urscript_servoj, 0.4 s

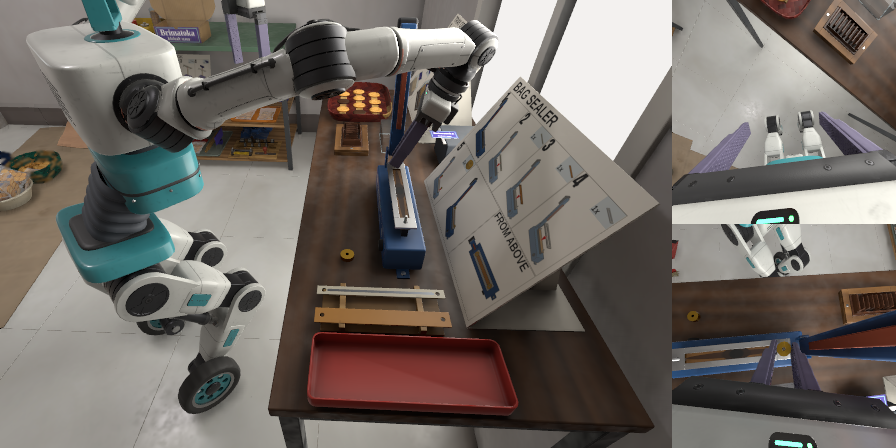R joints -49 128 32 58 -40 101 -130, 447 -457 103, -22 33 -92, 84 54 -1, 26. L joints 127 13 -92 90 -54 97 -102, 373 6 210, 0 0 -100, 0 -100 0, 128. Torso joints 213. Base. Camera -115 -870 504, 51 55 -66, 74 -67 1
servoj([-0.8510, 2.2270, 0.5656, 1.0048, -0.7064, 1.7607, -2.2691]) # right
rq_move(204) # right
servoj([2.2142, 0.2311, -1.5980, 1.5625, -0.9433, 1.6912, -1.7797]) # left
rq_move(0) # left
set_torso([0.213])
set_base([0.000, 0.000, 0.0000])

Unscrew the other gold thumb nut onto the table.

servoj([-0.7352, 2.1396, 0.5078, 1.1233, -0.7026, 1.6524, -1.9850]) # right
rq_move(174) # right
servoj([2.2144, 0.2300, -1.5979, 1.5616, -0.9431, 1.6915, -1.7793]) # left
set_base([0.000, 0.000, -0.0003])
